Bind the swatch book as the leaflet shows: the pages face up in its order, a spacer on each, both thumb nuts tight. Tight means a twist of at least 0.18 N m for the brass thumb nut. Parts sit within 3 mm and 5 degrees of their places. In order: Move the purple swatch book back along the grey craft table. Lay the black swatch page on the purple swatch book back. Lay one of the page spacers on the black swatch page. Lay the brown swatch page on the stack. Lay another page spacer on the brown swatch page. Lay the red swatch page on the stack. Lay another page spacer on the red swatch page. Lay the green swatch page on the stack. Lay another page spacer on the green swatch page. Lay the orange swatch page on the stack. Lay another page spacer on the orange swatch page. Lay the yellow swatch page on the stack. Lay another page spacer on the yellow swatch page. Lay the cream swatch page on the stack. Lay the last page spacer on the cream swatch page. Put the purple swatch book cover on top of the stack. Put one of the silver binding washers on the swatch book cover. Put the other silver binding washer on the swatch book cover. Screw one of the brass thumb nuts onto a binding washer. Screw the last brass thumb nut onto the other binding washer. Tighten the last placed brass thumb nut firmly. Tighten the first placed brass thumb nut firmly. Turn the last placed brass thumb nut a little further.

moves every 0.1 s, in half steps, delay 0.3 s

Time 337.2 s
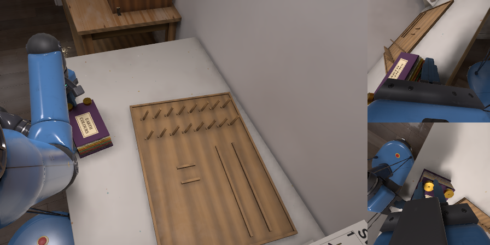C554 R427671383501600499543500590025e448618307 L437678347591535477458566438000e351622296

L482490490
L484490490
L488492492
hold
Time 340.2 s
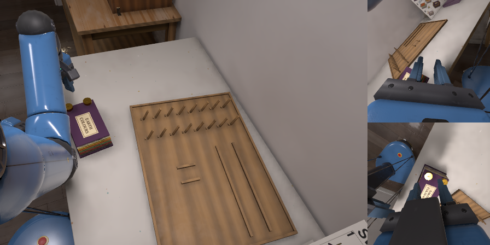C554 R427656384501600500544500590045e448617309 L431659335591535477458566438030e344614280

hold
hold
hold
hold
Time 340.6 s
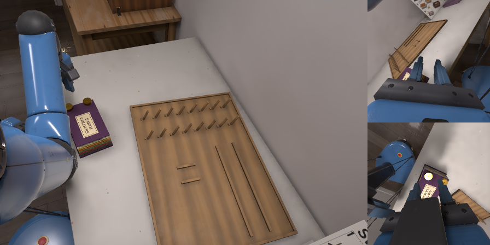C554 R427656383501600500544500590045e448617309 L431659335591535477459566438030e344614280

hold
hold
hold
hold
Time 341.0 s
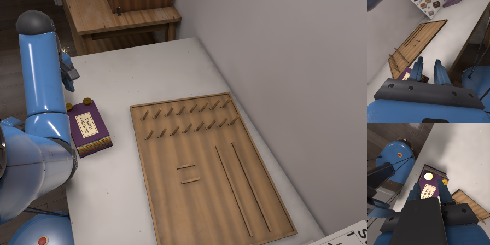C554 R427656383501600500544500590045e448617309 L431659335591535477459566438030e344614280

done
